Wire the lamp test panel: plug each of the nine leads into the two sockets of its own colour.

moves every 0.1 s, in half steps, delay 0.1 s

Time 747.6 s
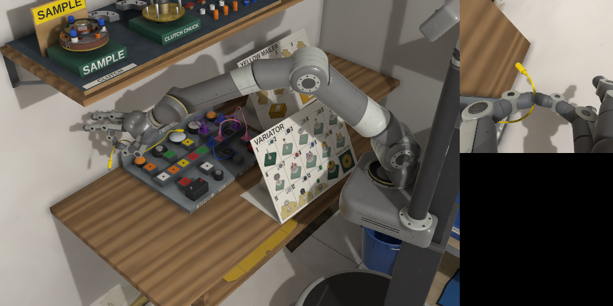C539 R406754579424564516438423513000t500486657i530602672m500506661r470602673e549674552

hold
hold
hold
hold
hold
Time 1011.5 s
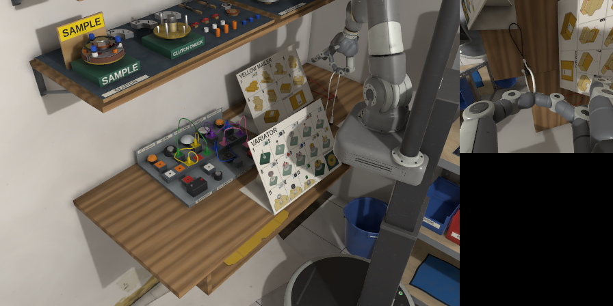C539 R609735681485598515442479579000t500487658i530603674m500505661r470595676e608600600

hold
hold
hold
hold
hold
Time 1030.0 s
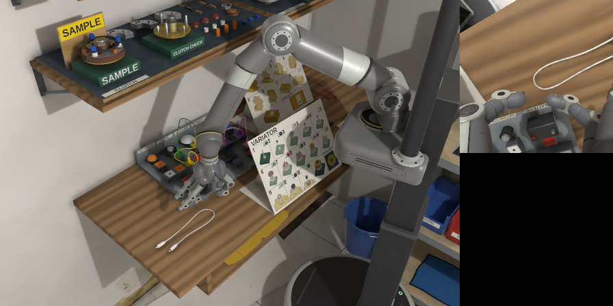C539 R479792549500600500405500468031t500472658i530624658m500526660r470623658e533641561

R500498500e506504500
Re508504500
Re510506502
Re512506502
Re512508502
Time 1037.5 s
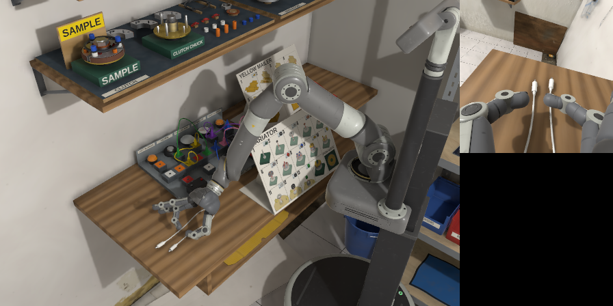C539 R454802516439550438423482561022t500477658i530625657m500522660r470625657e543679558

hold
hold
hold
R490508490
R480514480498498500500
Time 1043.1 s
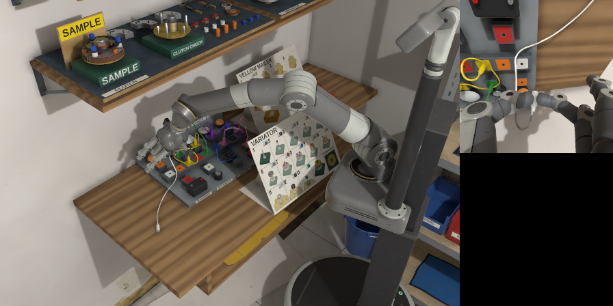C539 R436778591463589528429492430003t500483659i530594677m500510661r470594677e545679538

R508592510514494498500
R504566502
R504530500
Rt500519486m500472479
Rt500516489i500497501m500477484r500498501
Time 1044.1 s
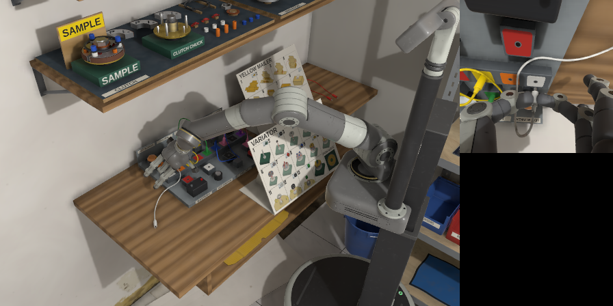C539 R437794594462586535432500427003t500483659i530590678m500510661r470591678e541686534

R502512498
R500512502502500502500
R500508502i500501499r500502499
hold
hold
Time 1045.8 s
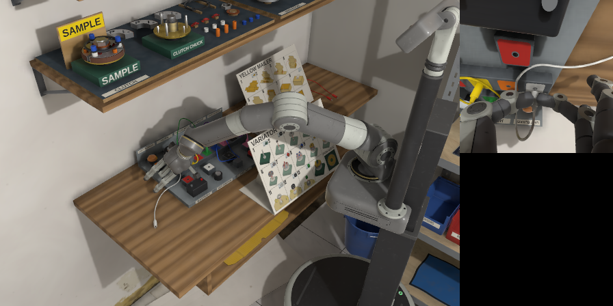C539 R437798593460583538432500427003t500483659i530595676m500510661r470595676e541688531

R500512500t500522484m500468474
R500514500t500524482i500499500m500465470r500499500
R500516500t500525481m500463469
R500516500
R500518500
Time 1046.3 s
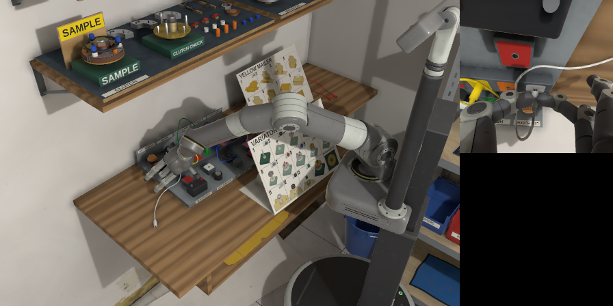C539 R437799593459583538432500427003t500483659i530594676m500510661r470594676e541688531

R500522500
R500524500
hold
R500518500
hold
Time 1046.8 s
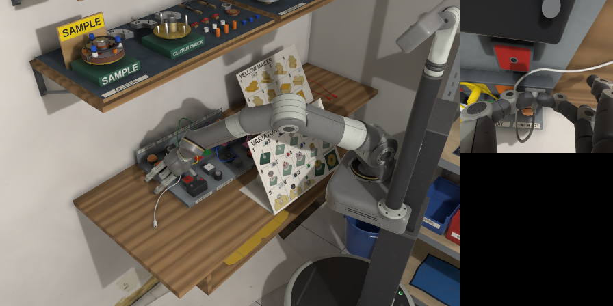C539 R437800593459583538432500427003t500484659i530594676m500510661r470594676e540689531

R500514500
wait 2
R500506500t500514491m500479486
R500500500t500499500m500499500
R500498500t500498500m500501500
Rt500497500m500503500
R504492498t500496500m500505500
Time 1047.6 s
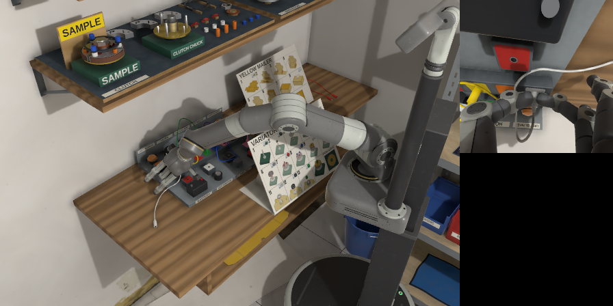C539 R437800593460584538432501427004t500482659i530594676m500510661r470594676e540689532

R508486494t500494500i500511494m500509500r500511494
R514476490500500494500t500497499i500520489r500517491
R516468490498500488500m500505499r500517491
R510460496498500476500i500515491r500519488
R506456504498500464500i500512491r500514490
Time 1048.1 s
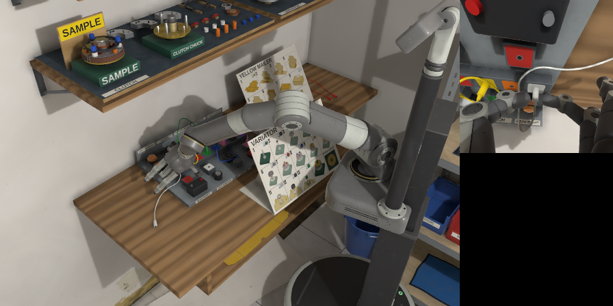C539 R441794591466586537432504427017t500478658i530612666m500519660r470611668e543685532

R502460506498500460500t500501500i500510492r500511491
R500460510498500460500e468534548
R498458510498500462500i500504497
R496456512498502466500r500504496
R496456508496502470500
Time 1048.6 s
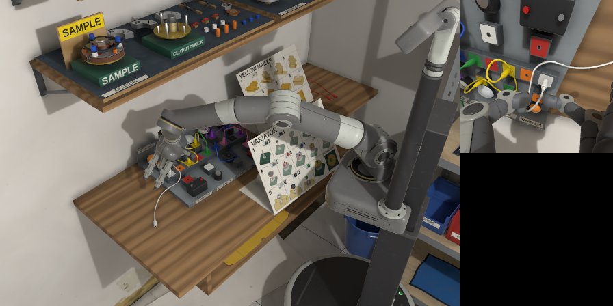C539 R441782593497593536438527426017t500479658i530624657m500519660r470621660e534695542

R498448506498500478500
R500442506498500484500
R500444502
R500458502
R500478502
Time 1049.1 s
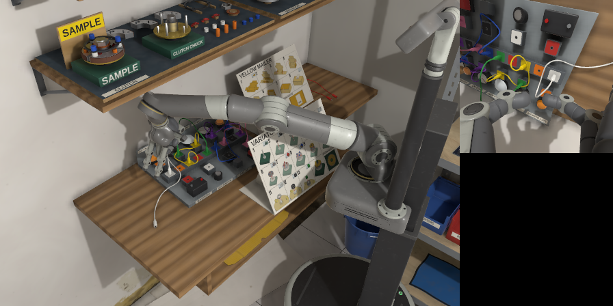C539 R441767594511593534443534425017t500479658i530625657m500519660r470622660e530702550

hold
R500502502
hold
R500500496498502502500t500496500m500504500
R494510484484506506500
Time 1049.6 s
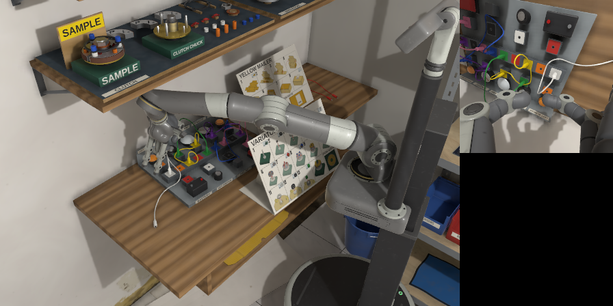C539 R441766594512593534442534426017t500479658i530625657m500519660r470622660e530702551

R488520470470514510500
R484526460460526514500
R482530450454534514500
R482530444452540510500
R484530442452544508500
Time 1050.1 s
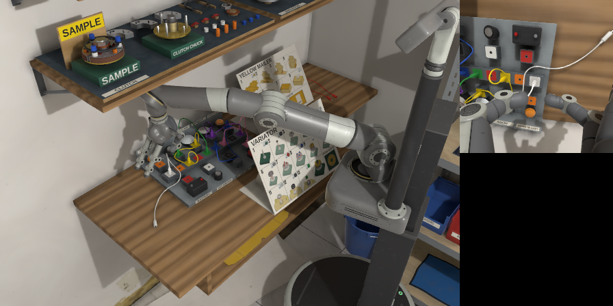C539 R438771584506600505427508432024t500475658i530625657m500523660r470622660e530702558

R486530440450546506500
R488526436448546504500
R486528430450546502500e506486510
R482534420450544500500e506488502
R480542406448542498500e502498500
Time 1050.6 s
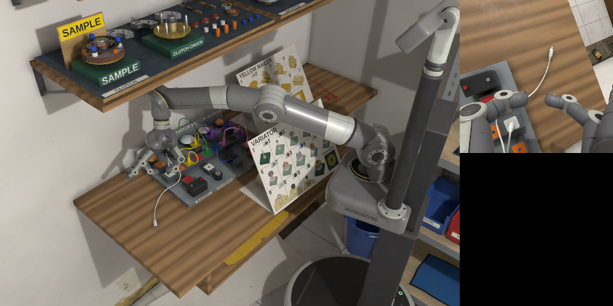C539 R434779566495591459406482472025t500475658i530625657m500523660r470622660e530702565

R484552408448538498500
R492570442448532500500
R500580480452526502500
R502576494464518502500
R500560490480510502500
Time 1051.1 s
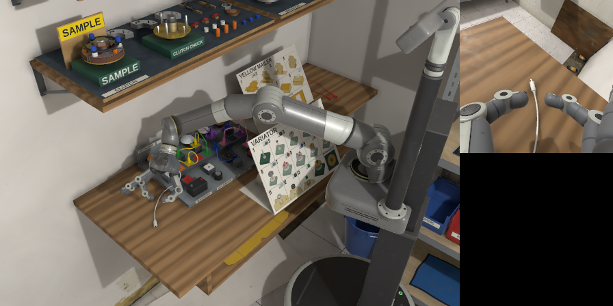C539 R430795547478564426403481512025t500475658i530625657m500523660r470622660e529706570

R500532488492506502500
R500510496
hold
hold
R494516484
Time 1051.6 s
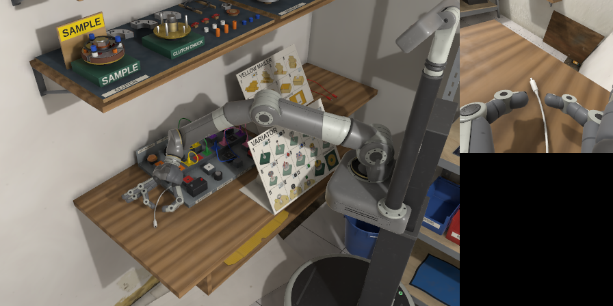C539 R430803546474557422404482519025t500475658i530625657m500523660r470622660e528712573

R488528468
R486534460500498498500
R486532462
R490522474
R494512486
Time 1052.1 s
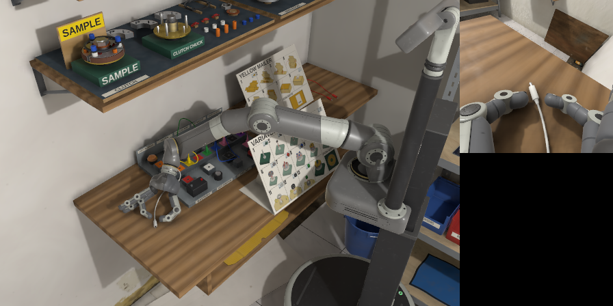C539 R427810538475557422403483518025t500475658i530625657m500523660r470622660e526719570

hold
Rt500499500
hold
hold
Rt500504501m500496500r500503497
Rt500505501m500495500
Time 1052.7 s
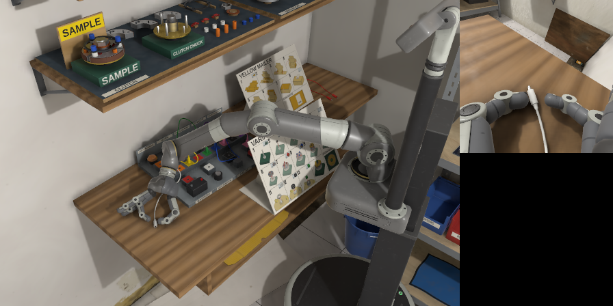C539 R426810536476557422403483518024t500476657i530625657m500523660r470622660e525720569

Rm500495500
Rt500504501m500495500
Rt500503500m500495500
Rt500503500m500495500
Rt500504500m500495500
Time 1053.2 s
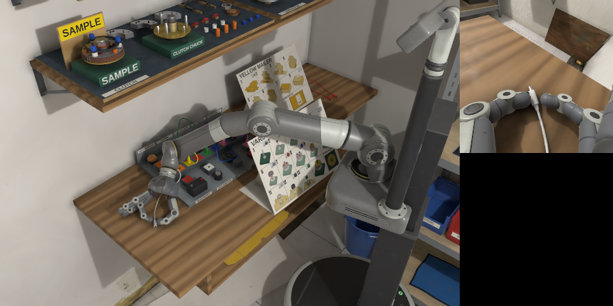C539 R427810536476557422403484518012t500480658i530625657m500515660r470621660e525720569

Rt500504500m500495500
Rt500505500m500495500
Rt500505500m500495500
Rt500501499m500499499
Rt500503498i500498501m500495497r500502498
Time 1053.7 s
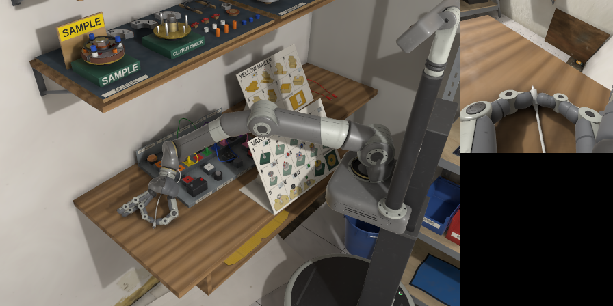C539 R426810536475557422403483518004t500483659i530625657m500511661r470621660e525720569

Rt500506496i500495505m500490493r500498501
Rt500508495i500493506m500487492r500494504
Ri500492506r500493505
Rt500509495i500492506r500494505
Ri500492506m500487493r500495504
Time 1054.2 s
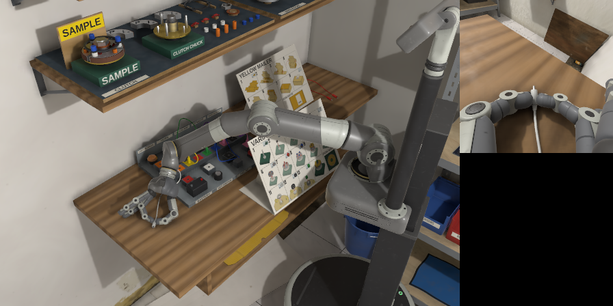C539 R426810536474557422403482519004t500482658i530616664m500510660r470614666e525719569

Ri500492505r500496503
Ri500492505r500495503
R502510500i500492505
R504506496498502500500i500492505
R506502490498504500500i500492505r500493505e502486488
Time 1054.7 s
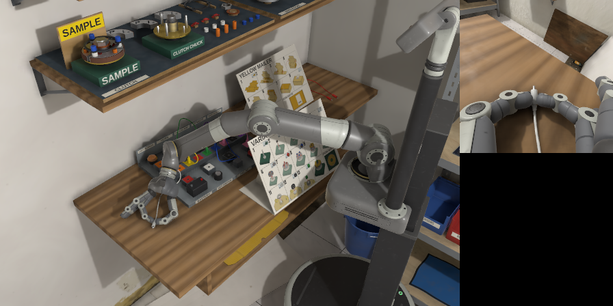C539 R426810536474557422404481519004t500482658i530604672m500510660r470612667e525718569

R512496482498508500500i500494503r500492505
R520492476498514500500
R526494476496518500500r500497502
R528498474496518498500i500498501r500496502
R526502474498518500500t500507496i500497501m500491495r500496502
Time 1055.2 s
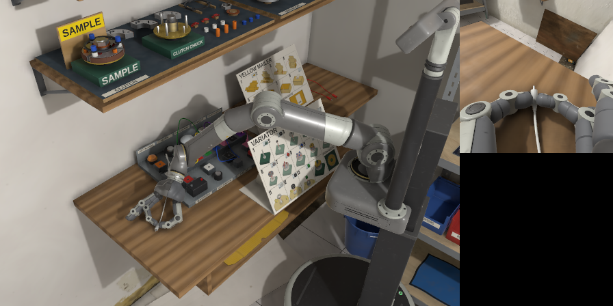C539 R431809530463555425407482532004t500482658i530598675m500510660r470607671e529705565

R524504474498518500500m500490495r500496502
R518510482498512498500t500508495m500489494r500495502
R512514490500508498500t500509495m500488493r500494503
R506514494m500487493
R504512498
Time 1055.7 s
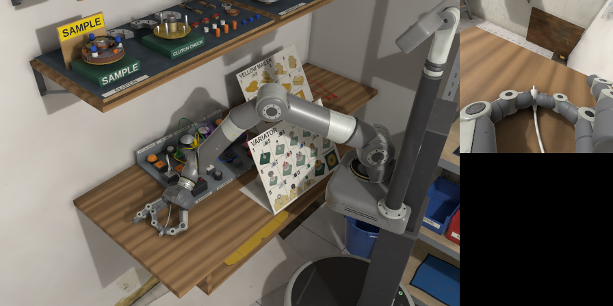C539 R435810525454554429411480542004t500483658i530595676m500510660r470607670e531699563

R502514500498500496500m500487492
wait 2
Rt500505497m500493496r500496502
Rt500499500m500499500r500499500
Rt500498500m500501500r500499500
Rt500496500m500503500r500499501
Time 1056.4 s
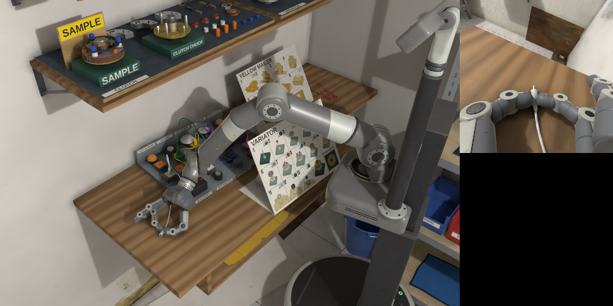C539 R435810525454554429411480542004t500483658i530595676m500511661r470608669e531699563

Rt500495501m500504500
Rt500490501i500509496m500510499r500502499
Rt500487502i500518490m500510499r500507495
Rt500486502i500520489r500512491
Rt500488502i500516489m500504500r500513490
